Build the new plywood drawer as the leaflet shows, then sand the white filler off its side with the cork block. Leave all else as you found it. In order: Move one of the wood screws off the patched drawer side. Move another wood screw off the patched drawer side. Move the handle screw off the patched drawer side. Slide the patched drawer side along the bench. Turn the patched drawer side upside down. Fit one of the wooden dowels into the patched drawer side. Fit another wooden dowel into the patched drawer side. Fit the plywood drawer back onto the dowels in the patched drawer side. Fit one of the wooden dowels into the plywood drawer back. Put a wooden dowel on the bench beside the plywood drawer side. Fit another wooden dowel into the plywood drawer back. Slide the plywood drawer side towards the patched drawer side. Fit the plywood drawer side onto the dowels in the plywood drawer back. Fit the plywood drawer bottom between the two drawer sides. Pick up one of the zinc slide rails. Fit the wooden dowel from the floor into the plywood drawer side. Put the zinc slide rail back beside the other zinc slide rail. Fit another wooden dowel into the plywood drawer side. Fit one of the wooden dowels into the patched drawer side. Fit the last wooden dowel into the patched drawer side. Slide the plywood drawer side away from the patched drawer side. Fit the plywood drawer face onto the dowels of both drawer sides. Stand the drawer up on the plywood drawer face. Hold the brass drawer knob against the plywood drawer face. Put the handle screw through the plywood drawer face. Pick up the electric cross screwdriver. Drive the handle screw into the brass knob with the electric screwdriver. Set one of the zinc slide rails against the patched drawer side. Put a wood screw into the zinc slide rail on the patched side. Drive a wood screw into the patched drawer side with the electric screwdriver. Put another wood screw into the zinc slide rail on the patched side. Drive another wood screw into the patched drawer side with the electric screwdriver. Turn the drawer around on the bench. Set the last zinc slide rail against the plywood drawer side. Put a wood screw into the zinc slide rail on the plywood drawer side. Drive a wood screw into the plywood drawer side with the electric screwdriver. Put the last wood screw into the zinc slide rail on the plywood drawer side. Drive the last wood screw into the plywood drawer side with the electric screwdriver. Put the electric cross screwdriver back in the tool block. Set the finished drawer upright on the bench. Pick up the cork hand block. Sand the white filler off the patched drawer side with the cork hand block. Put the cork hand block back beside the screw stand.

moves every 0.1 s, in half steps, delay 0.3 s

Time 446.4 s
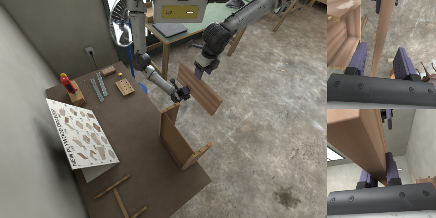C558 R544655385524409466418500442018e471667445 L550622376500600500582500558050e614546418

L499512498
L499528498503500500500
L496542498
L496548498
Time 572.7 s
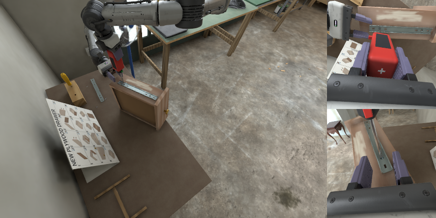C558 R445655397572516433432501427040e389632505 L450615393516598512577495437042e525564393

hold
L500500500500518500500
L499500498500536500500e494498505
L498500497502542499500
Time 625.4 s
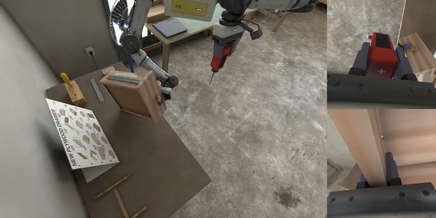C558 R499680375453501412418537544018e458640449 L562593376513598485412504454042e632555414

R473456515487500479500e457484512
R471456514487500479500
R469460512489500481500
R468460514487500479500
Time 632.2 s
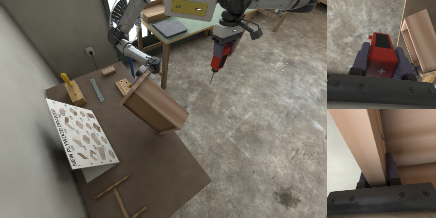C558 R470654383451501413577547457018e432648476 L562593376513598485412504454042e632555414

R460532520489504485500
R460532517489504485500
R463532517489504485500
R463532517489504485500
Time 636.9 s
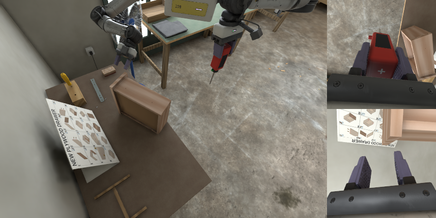C558 R444645408464560428593521471045e405626500 L562593376513598485412504454042e632555414

R398554523537474493500
R405566525538474494500
R413572527536472496500
R422582530536472496500
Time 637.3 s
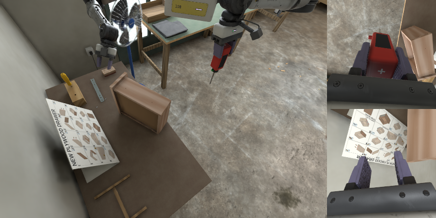C558 R420652411479578442598520492045e396609512 L562593376513598485412504454042e632555414

R428590530536472496500
R438598533536472496500
R446600535533472498500
R454606536530474500500
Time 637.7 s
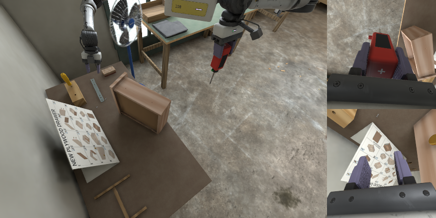C558 R403665416490591459598516514045e395607513 L562593376513598485412504454042e632555414

R463608534527476500500
R475612533523478501500
R484610532516482501500
R489592528511488502500
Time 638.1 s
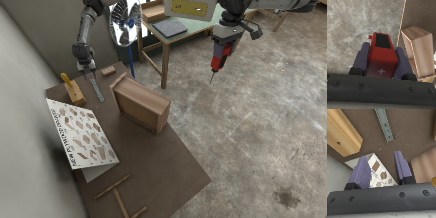C558 R388689424499599485592506539045e399615507 L562593376513598485412504454042e631555414

R493566520507492502500
R496534508
R498510501501498502500
hold
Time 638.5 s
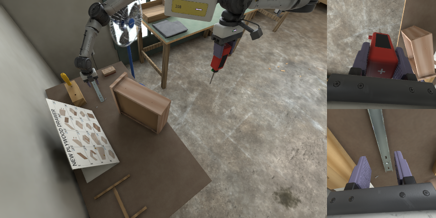C558 R384712431501600499586500551045e405626500 L562593376513598485412504454042e631555414

hold
hold
R500500500
R500512500
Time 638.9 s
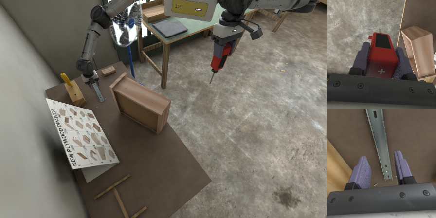C558 R383716432500600500585500553045e406629499 L562593376513598485412504454042e632555414

R500532503
R502544503
R501544504e517518480
R498538501
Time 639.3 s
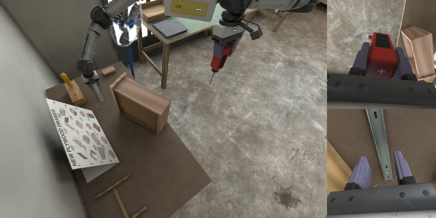C558 R383718432500600500585500553045e407629499 L562593376513598485412504454042e632555414

R497530500
R500520500
R501510502
hold
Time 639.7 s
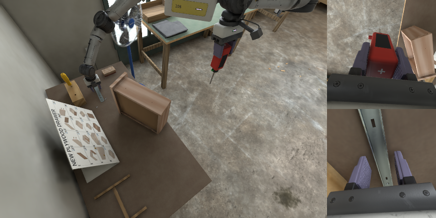C558 R383726433500600500585500553045e411633495 L562593376513598485412504453042e632555414

hold
R502498499500500500460
R502500499500500500460
R499500498500500500460
R499500498500500500460
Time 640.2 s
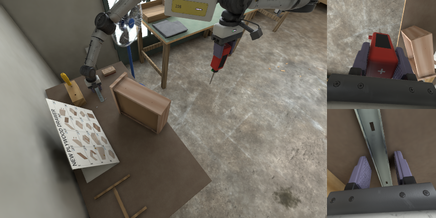C558 R383728433500600500585500553045e412635493 L562593376513598485412504454042e632555414

R500498500500500500467
R500500500
hold
hold
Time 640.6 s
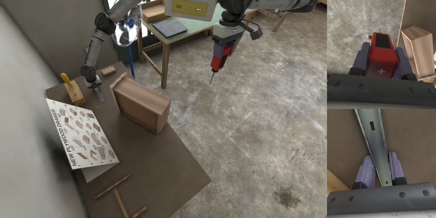C558 R383728433500600500585500553025e412635493 L562593376513598485412504454042e632555414

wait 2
R500486500
R500468497
R502446489500498500500
R507430475500496500500
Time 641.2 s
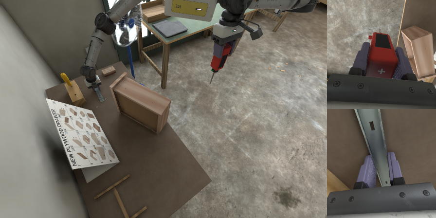C558 R383728433500600500585500553025e412635493 L562593376513598485412504454042e632555414

R513418461500494500500
R517414448500492500500
R517412443502490499500
R517412443502490499500
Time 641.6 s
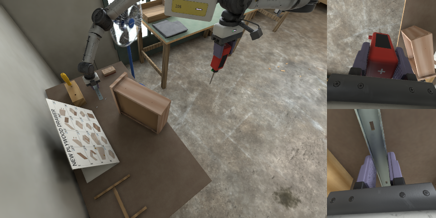C558 R384718431500600500584500554025e408630497 L562593376513598485412504454042e632555414

R517412443500490500500
R519412444500490500500
R520412443500490500500
R517412443500490500500
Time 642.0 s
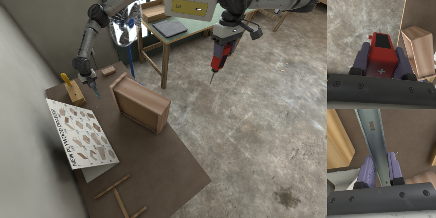C558 R387702421500600501581500559025e405623493 L562593376513598485412504453042e632555414

R517410443500490500500e504468458
R519410444500490500500
R519412444500490500500
R519414444500490500500
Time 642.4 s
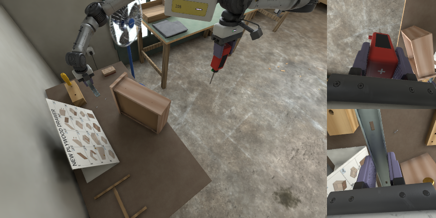C558 R392681407499600501576500565025e405618486 L562593376513598485412504453042e632555414

R521418445500490500500
R528422447501492502500
R539436452501492502500
R549448459500490500500
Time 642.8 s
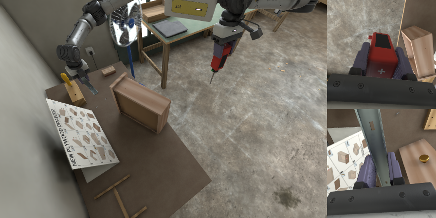C558 R396662395499600501571500571025e407611476 L562593376513598485412504454042e631555414

R562464467500490500500
R575478470500490500500
R587494473502490499500
R596504479502490499500e522506476
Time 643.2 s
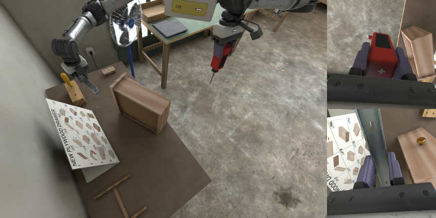C558 R404647385499600501566500575025e412606466 L562593375513598485412504453042e631555414

R601510483500490500500
R603510484500490500500
R604514483503490500500
R604512483500490500500
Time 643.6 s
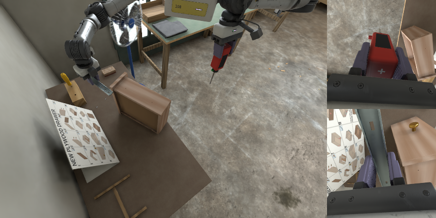C558 R422645380499600502560500580025e417607460 L562593375513598485412504453042e631555414

R604512483500490500500
R597514486500492500500
R569522489500494500500
R537528493
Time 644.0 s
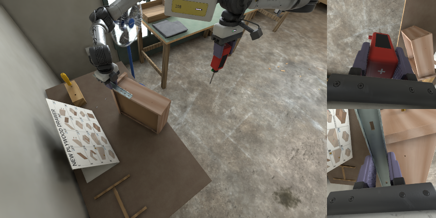C558 R444648376498600502554500584025e424610454 L562593376513598485412504453042e631555414

R512522499
hold
hold
hold
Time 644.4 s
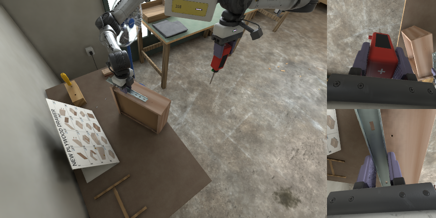C558 R459651374498600502550500586025e431614449 L562593375513598485412504453042e632555414

hold
hold
R500498497
hold
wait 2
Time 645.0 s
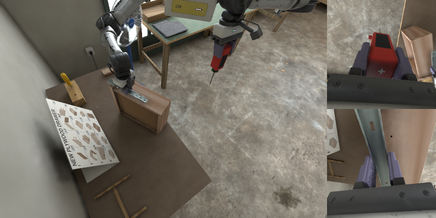C558 R460653374498600502550500586025e431615449 L562593376513598485412504454042e632555414

R518502497
R538506494
R550510493
R548510494
R544510495502498499500
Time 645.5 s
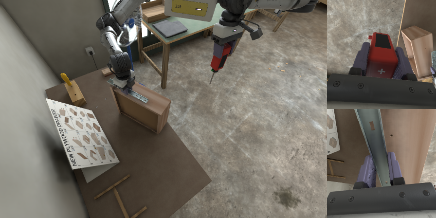C558 R461653374498600502550500586025e432615449 L562593376513598485412504454042e632555414

R536512496e519502489
R522518496500500500500e512504493
R506520498e504506499
R500514500
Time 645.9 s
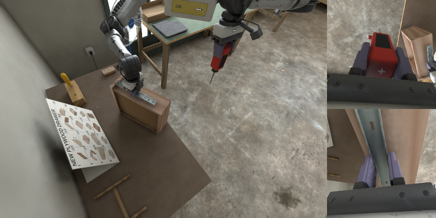C558 R471656372498600502550499587025e438616445 L562593376513598485412504453042e632555414

hold
hold
hold
R501500502
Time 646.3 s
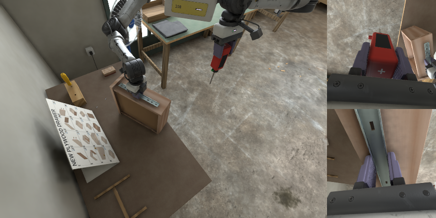C558 R474659372498600502550499587025e439617445 L562593376513598485412504454042e632555414

hold
R501502502
R500504500
hold
hold
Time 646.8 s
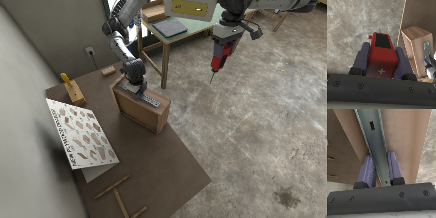C558 R474660372498600502550499587025e439618445 L562593376513598485412504454042e632555414

hold
hold
R502502499500500500513
hold
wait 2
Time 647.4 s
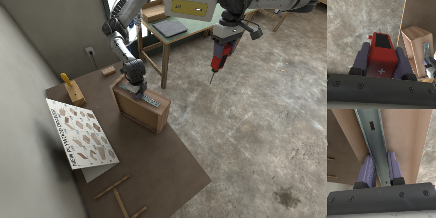C558 R474660372498600502550499587025e439618445 L562593376513598485412504454042e632555414

hold
hold
hold
hold
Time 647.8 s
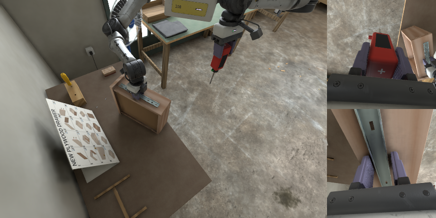C558 R474660372498600502550499587034e439618445 L562593376513598485412504454042e632555414

R500480500
R500458500
R500442497
R500438497
R500432500
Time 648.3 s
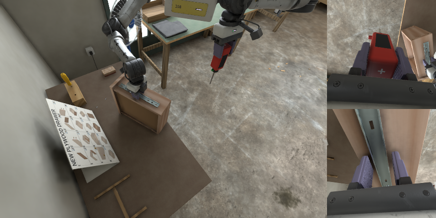C558 R474659372498600502550499587038e439617445 L562593376513598485412504454042e632555414

R500432500
R500456500
hold
hold
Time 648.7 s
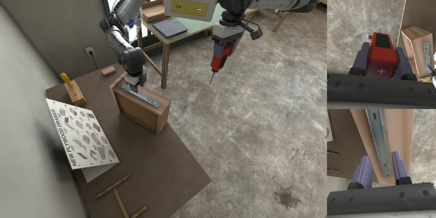C558 R474644372498600502550499587038e438612443 L562593376513598485412504454042e632555414

hold
hold
hold
B503497496
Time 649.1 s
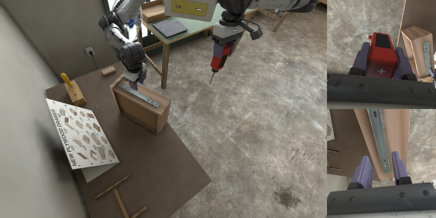C558 R474640372498600502550499587038e438610443 L562593376513598485412504454042e632555414

B511489486
B522478473
B532469461
B539464453
B540465452
